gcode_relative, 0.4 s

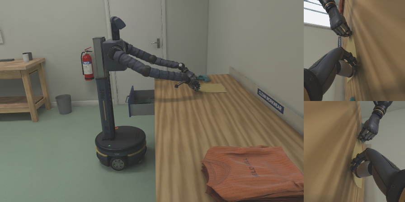R 758 -225 817, 63 4 -77, 8 99 12, 0, tips 16 42 122, 21 59 125, 4 55 123, -13 53 122, -28 55 110. L 769 -19 817, 63 -4 -77, -8 99 -12, 1, tips 15 -42 121, 20 -59 124, 4 -56 124, -13 -55 122, -28 -58 109. Base. Camera 479 -2319 1490, -5 94 -34, 100 4 -4

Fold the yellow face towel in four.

T1 G91 G1 X-16.8 Y-5.3 Z28.2 A3.0 B2.5 C2.1 S0.0
T1 M100 (little) 0.0 -0.9 0.0
T2 G91 G1 X-19.4 Y6.8 Z27.6 A-2.7 B2.4 C-1.4 S0.0
T2 M100 (middle) 0.0 1.2 0.2
T2 M100 (ring) 0.0 0.9 0.0
T2 M100 (little) 0.1 1.1 0.0
